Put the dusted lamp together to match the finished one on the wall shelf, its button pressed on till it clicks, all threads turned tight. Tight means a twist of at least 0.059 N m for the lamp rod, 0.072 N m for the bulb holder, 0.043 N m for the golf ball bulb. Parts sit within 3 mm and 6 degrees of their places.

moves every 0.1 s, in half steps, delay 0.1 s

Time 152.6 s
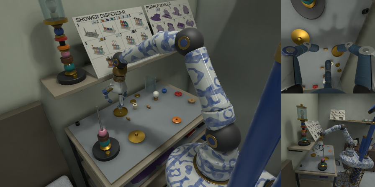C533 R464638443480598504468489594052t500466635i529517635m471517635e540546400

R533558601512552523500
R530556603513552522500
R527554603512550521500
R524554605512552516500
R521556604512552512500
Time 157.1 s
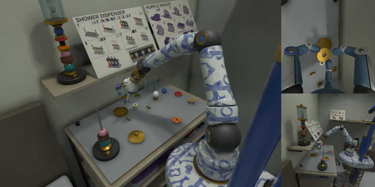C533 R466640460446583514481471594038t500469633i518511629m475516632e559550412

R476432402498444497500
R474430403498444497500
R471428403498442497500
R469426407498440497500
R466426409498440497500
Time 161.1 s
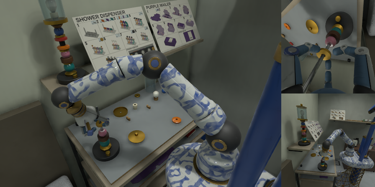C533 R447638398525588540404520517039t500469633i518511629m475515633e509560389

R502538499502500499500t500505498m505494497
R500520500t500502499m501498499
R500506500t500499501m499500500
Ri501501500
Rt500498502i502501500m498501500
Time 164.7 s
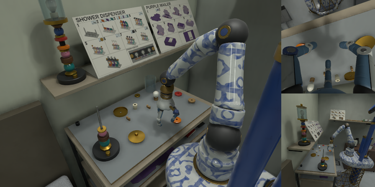C533 R527661435495600496400496509067t500458644i536521644m464521644e573541398

R578526567487502506500
R563524553490500503500
R537524529494500501500
R513522511
R504514502500500500500
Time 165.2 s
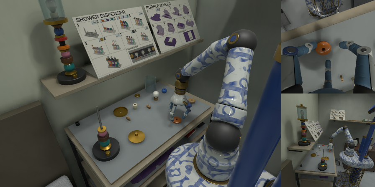C533 R544669448490598486401492511067t500458644i536521644m464521644e590553410

R500504500
hold
hold
hold
R494506494
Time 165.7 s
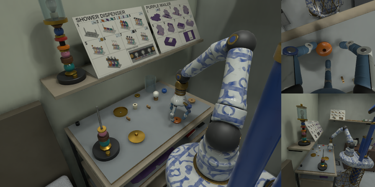C533 R544670448490599486401492511067t500458644i536521644m464521644e590554411

R489516490
R493522492
R496524498t500501498i498499498m501499498
R499516498t500503499i495497499m504498499
R500508500t500502498i498499498m501500498
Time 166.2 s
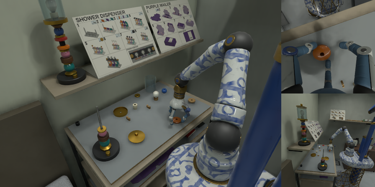C533 R542675447490598486401492511065t500459643i535520643m465520644e589555414

R500504500t500501500i498499500m501499500
R500504500t500504499i495497499m505497499
R500506500t500508498i491495497m509494497
R500506500t500508497i491495496m509494496
hold
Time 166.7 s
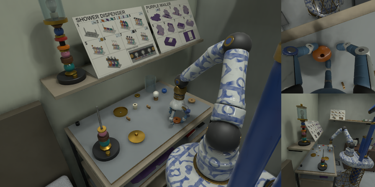C533 R542676447490599486401492511054t500463642i527516641m469519642e588556415

Ri498499499
hold
Rm505492498
hold
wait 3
R497486499
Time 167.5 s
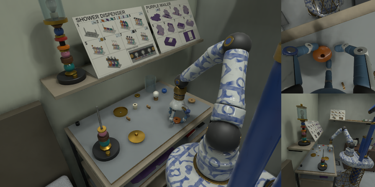C533 R542677447490599486401492511051t500463641i524514639m470520641e588556415

R491472496
R468458486
R446448477
R425438468m504491498
R414432463e463470471
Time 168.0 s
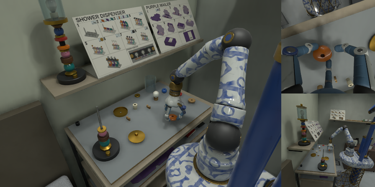C533 R533666443490599486401492511051t500463641i524514639m470520641e585551411

R410428459e463472471
R410428459e460474473
R408428460e459478476
R409428462e460484477
R411430461e461488482
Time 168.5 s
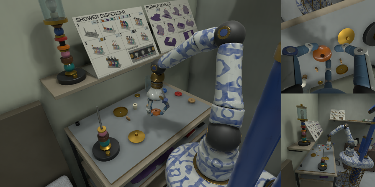C533 R509646432491599486401492511051t500463641i524514639m469519642e573543402

R410430459e461492486
R408428460e460496492
R409428462e458500497
R411428461500500500500e455504504
R411428461
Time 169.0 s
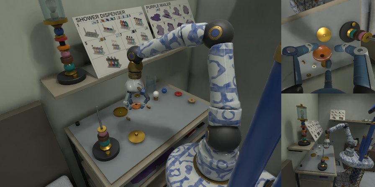C533 R483626421491599486401492511051t500463642i524514639m469519642e562541398

R411428461
R408430460
R408434460
R410440459
R419454463
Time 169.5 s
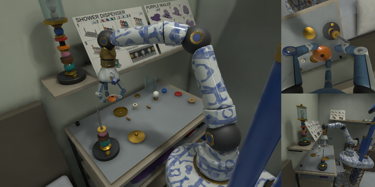C533 R458607410492599486401493511051t500463642i524514639m469519642e545545400

R434470468
R456492478
R477508488
R491508496
hold
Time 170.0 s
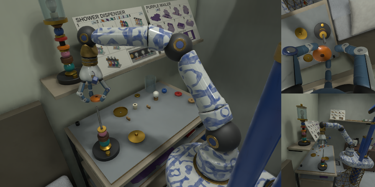C533 R445603404491599486401493511051t500463641i524514639m469519642e531550400

R501500502
hold
R502500499
R502500487504500500500
R504502476508500498500
